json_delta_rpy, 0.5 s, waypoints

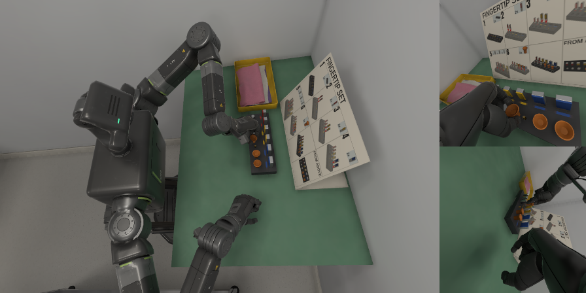R 414 -199 87, 56 -9 -82, 16 99 0, 25, tips 15 19 125, 15 75 126, 6 43 74, -10 40 66, -21 40 59. L 454 74 89, 16 -16 -97, -78 -62 -2, 1, tips 15 -36 123, 16 -60 124, 7 -44 63, -10 -42 56, -22 -42 51. Base. Camera 394 -324 846, -9 46 -89, 99 -9 -14

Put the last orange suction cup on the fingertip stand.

{"right": {"position": {"x": 0.0, "y": 0.5, "z": 0.1}, "rotation": {"roll": -0.1, "pitch": 0.0, "yaw": 0.0}, "grip": 0.27, "thumb": {"thumb_x": -0.3, "thumb_y": -0.2, "thumb_z": 0.0}, "index": {"index_x": 0.0, "index_y": -0.1, "index_z": 0.0}, "middle": {"middle_x": 0.0, "middle_y": 0.1, "middle_z": 0.2}, "ring": {"ring_x": 0.0, "ring_y": -0.1, "ring_z": 0.0}, "little": {"little_x": -0.7, "little_y": 0.1, "little_z": -0.1}}, "left": {"position": {"x": 5.0, "y": -5.3, "z": -23.6}, "rotation": {"roll": 0.0, "pitch": -0.1, "yaw": 0.1}, "grip": 0.00, "thumb": {"thumb_x": 0.8, "thumb_y": -9.1, "thumb_z": -3.1}, "index": {"index_x": 1.3, "index_y": 8.7, "index_z": -2.8}, "middle": {"middle_x": -0.1, "middle_y": 0.0, "middle_z": -0.1}, "ring": {"ring_x": -0.1, "ring_y": 0.2, "ring_z": 0.6}, "little": {"little_x": 0.3, "little_y": 0.0, "little_z": -0.1}}, "base": {"forward": 0.1, "left": 0.0, "turn_left": 0.0}}
